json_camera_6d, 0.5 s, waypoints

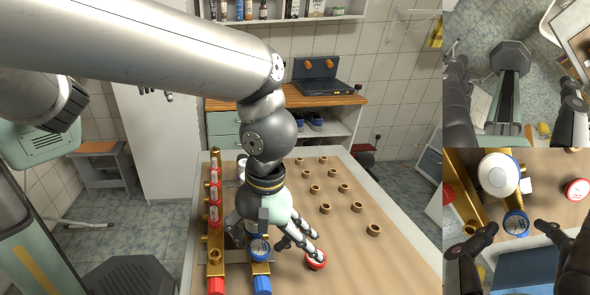R 73 179 424, 4 85 52, 99 4 -16, 51, tips 0 -35 145, 23 100 132, 0 34 147, -23 101 131. L -229 -195 808, 4 85 52, 72 34 -61, 126, tips 0 76 145, 23 -74 147, 0 -74 147, -23 -74 147. Base. Camera 482, -4 -85 -52
{"right": {"position": [0.073, 0.179, 0.424], "rotation": [0.155, -0.521, 0.839, 0.987, 0.044, -0.155], "gripper": 0.051, "thumb": [0.000, -0.035, 0.145], "index": [0.023, 0.100, 0.132], "middle": [0.000, 0.034, 0.147], "ring": [-0.023, 0.101, 0.131]}, "left": {"position": [-0.229, -0.195, 0.808], "rotation": [0.695, -0.397, 0.600, 0.718, 0.337, -0.609], "gripper": 0.126, "thumb": [0.000, 0.076, 0.145], "index": [0.023, -0.074, 0.147], "middle": [0.000, -0.074, 0.147], "ring": [-0.023, -0.074, 0.147]}, "base": [0.000, 0.000, 0.000]}

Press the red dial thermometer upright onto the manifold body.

{"right": {"position": [0.142, 0.152, 0.416], "rotation": [-0.209, -0.502, 0.839, 0.977, -0.148, 0.155], "gripper": 0.052, "thumb": [0.000, -0.036, 0.145], "index": [0.023, 0.104, 0.128], "middle": [0.000, 0.034, 0.147], "ring": [-0.023, 0.103, 0.129]}, "left": {"position": [-0.229, -0.195, 0.809], "rotation": [0.695, -0.398, 0.600, 0.718, 0.337, -0.609], "gripper": 0.126, "thumb": [0.000, 0.076, 0.145], "index": [0.023, -0.074, 0.147], "middle": [0.000, -0.074, 0.147], "ring": [-0.023, -0.074, 0.147]}, "base": [0.000, 0.000, 0.000]}
